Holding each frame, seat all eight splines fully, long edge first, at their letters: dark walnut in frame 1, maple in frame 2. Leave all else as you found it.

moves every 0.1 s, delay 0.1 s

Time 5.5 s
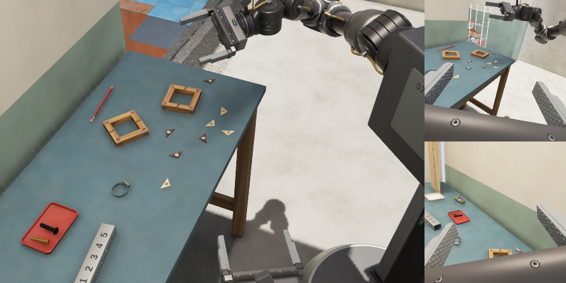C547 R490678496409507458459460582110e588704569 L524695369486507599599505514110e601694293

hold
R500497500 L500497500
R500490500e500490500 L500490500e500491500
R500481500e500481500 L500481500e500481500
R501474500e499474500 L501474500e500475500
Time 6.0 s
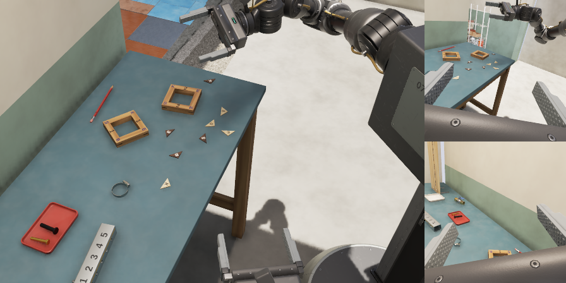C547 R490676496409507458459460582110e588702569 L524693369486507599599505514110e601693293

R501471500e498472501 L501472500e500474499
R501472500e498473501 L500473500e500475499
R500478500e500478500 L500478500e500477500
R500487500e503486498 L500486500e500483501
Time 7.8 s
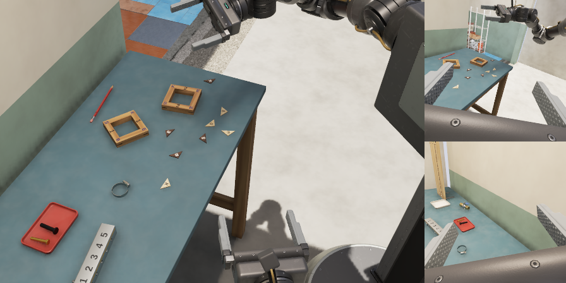C547 R485668493411511455454468583110e583690567 L524680369486507599599505514110e601679293

R477527485495495490500e478503492
R475529484495496490500e477501491
R475533483495496489500e476500491
R474535482496495488500e474498491
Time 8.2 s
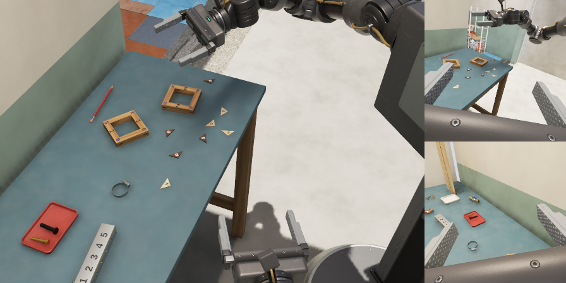C547 R476678488416518448446479581110e575691564 L524680369486507599599505514110e601679293

R474537483497495488500e473496490
R474539485498496488500e473494490
R475540488500497488500e474492490
R477540492501498488500e475490491
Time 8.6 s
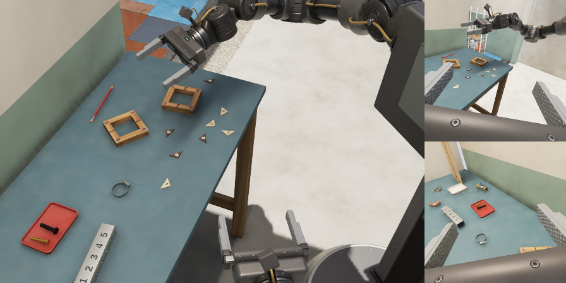C547 R465692481423529443438492578110e565690560 L524680369486507599599505514110e601679293

R478540496502499489500e477488492
R479540502502499489500e479487493
R479538508503500490500e480484494
R481536514504502490500e482485494
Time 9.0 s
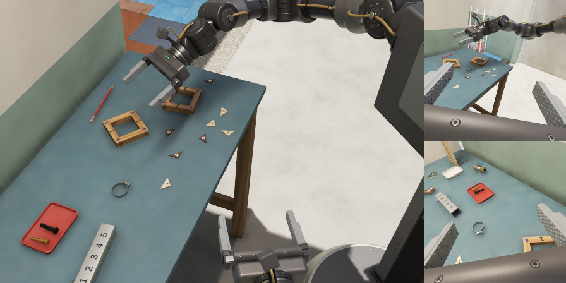C547 R456708479430541442436500577110e555686556 L524680369486507599599505514110e601679293

R482534519505503491500e484485495
R484530523505503492500e486485496
R485527527505503493500e488484497
R486522529505504494500e491485498
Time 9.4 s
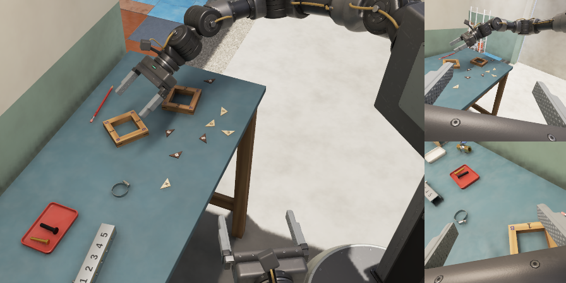C547 R449722485434553446438504579110e549680554 L524680369486507599599505514110e601679293

R488519531506505495500e491486498
R490516530505505496500e493488499
R492513529505504497500e495488500
R493510526504503497500e496492499
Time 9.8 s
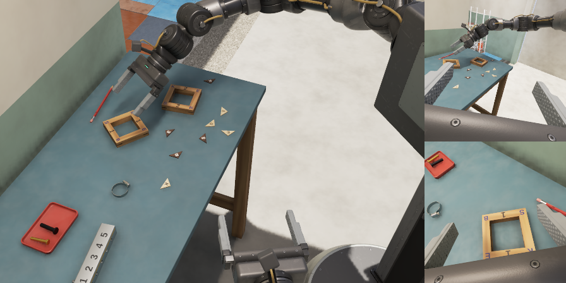C547 R444730497435561454443502582110e545675553 L524680369486507599599505514110e601679293

R495506522503503498500e497493500
R496505517502503498500e499495500
R498503512502502499500e498496500
R499501506
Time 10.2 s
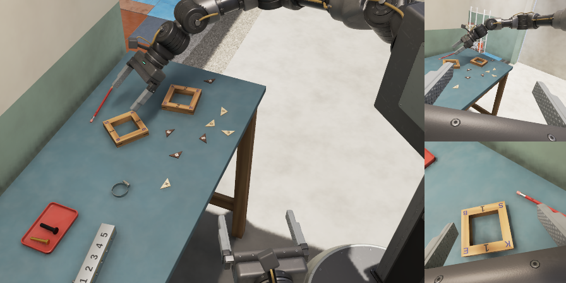C547 R441733506436564459447501585110e544672553 L524680369486507599599505514110e601679293

R500500502
hold
hold
hold
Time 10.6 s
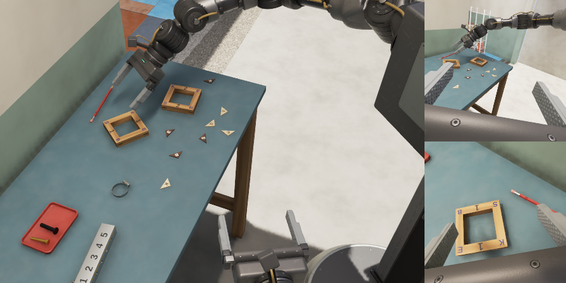C547 R441733508436565460447500585110e544671553 L524680369486507599599505514110e601679293

R500507499500500500460
R500515499500500500460
R500522498500500500460
R499523498500500500460
R497524497500500500463
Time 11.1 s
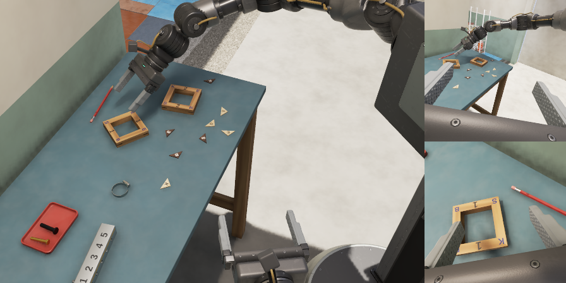C547 R441738507436565460447500585083e543673552 L524680369486507599599505514110e601679293

R496524497
R493522496 L500500499
R491521494
R490516494
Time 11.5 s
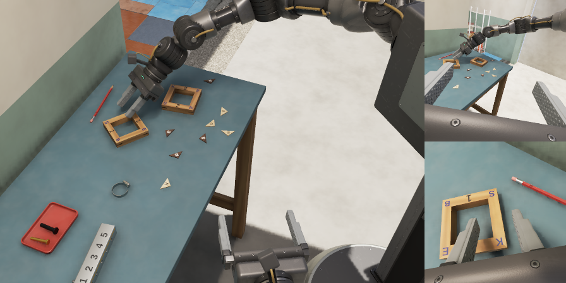C547 R439747506436565460447500585046e541679548 L524680369486507599599505514110e601679293

R491512495
R495506497
hold
hold
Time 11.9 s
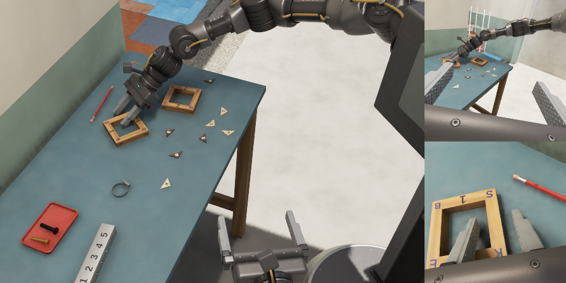C547 R436753504436565460447500585046e538683542 L524680369486507599599505514110e601679293

hold
R500499500500500500460
R500500500500500500460
R500500500500500500460
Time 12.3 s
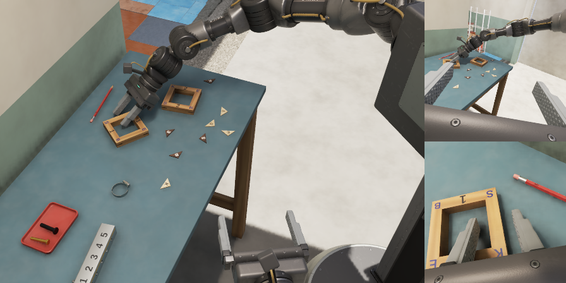C547 R436753504436565460447500585046e538683542 L524680369486507599599505514110e601679293

R500500500500500500464
hold
hold
hold
hold
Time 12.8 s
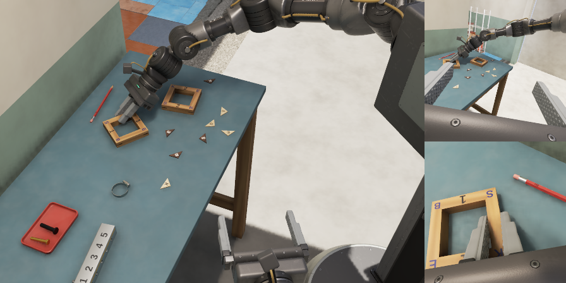C547 R436753504436565460447500585016e538683542 L524680369486507599599505514110e601679293

R500491500 L496504505500498496460
R500482499 L491509511499495491460
R501469496 L485515518499491485460
R503463489500498500500 L480519524499487480460
R506463474500495500500 L476525529501484475460
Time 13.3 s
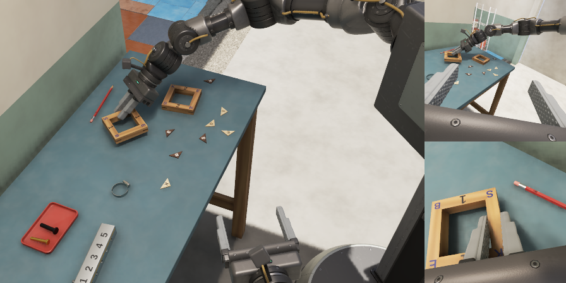C547 R436747503436565460447500585016e538680544 L521683373481509598598494520090e600682295

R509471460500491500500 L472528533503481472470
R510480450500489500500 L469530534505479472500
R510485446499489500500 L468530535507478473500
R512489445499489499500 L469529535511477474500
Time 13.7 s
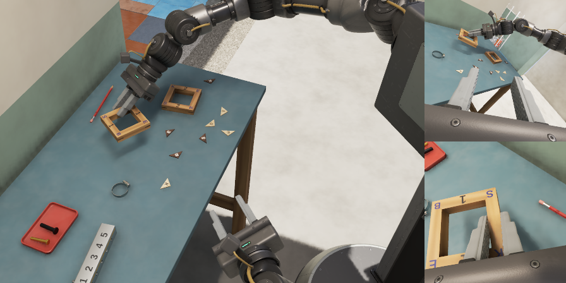C547 R439735490440565454439499579016e537675545 L510693385463516591582461540046e596692304

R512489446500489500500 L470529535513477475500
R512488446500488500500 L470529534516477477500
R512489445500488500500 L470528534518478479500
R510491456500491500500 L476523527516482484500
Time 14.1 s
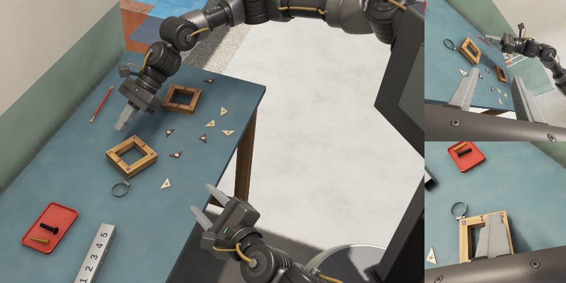C547 R443730469447565445428500569000e533676539 L498704398443517580550430551046e594705319

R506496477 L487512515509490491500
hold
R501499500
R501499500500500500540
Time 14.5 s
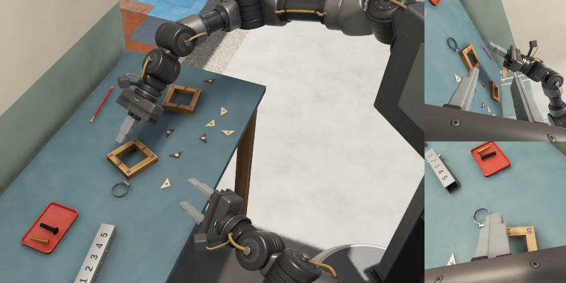C547 R446728458452565442423500563000e530676535 L492710405434515573531417546046e594712329

R500501505500501500540
R500503512500502500540
R501506522500504500540
R502508529501505499533
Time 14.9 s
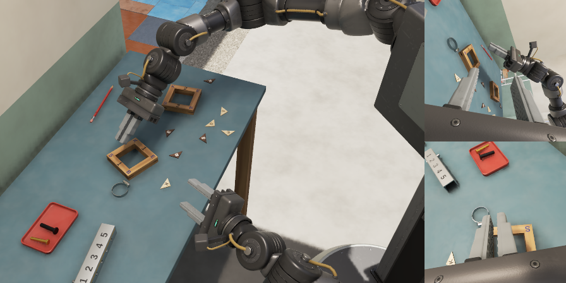C547 R446729460451565442424500564015e530676536 L492710405433515573531417546046e594712329

R503510534501506499500
R502509534500506499500
R502508528500506500500
R501505520500504500500
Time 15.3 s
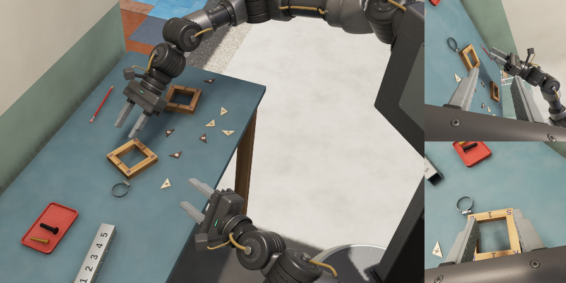C547 R447732472447566446429500570048e535676542 L492710405433515573531417546046e594712329

R501503511
hold
R500500501
hold
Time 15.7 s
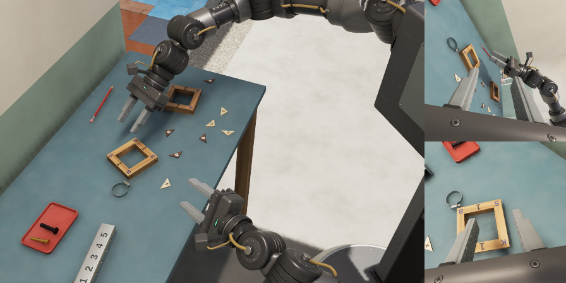C547 R447734477446566448431500572048e537675545 L492710405433515573531417546046e594712329

hold
R500508500500501500497
R499518500500501500497
R498529498
R497532497
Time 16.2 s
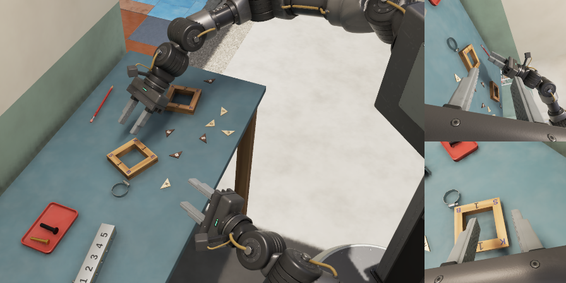C547 R447737478445566449432500573045e537677545 L492710405433515573531417546046e594712329

R495531495
R493527493
R491520492
R492515492
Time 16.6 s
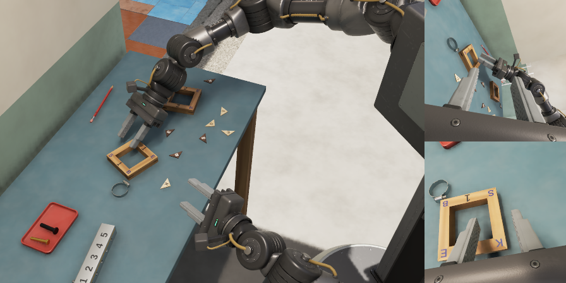C547 R445749476445566449432500573045e536683539 L492710405433515573531417546046e594712329

R495508495
hold
R500499500
R500499500500500500460
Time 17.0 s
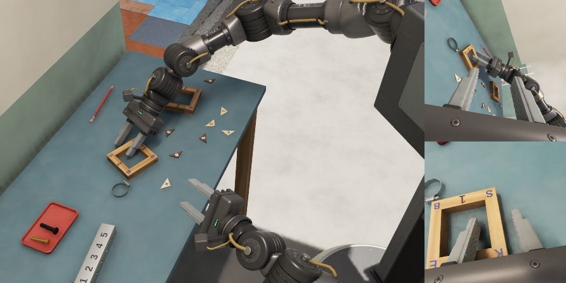C547 R443753474445566449432500573045e534686535 L492710405433515573531417546046e594712329

R500499500500500500460
R500500500500500500460
hold
R500500500500500500471
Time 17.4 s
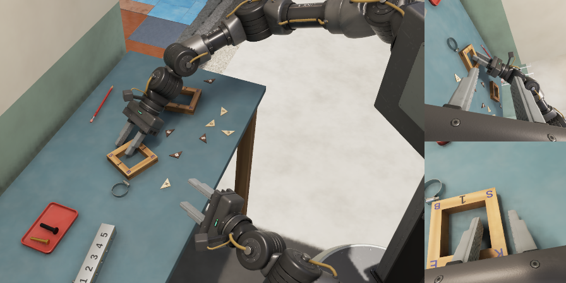C547 R443753474445566449432500573029e534686536 L492710405433515573531417546046e594712329

hold
hold
hold
R500490500 L496503504503498498500
R501480499 L492507509506495495500
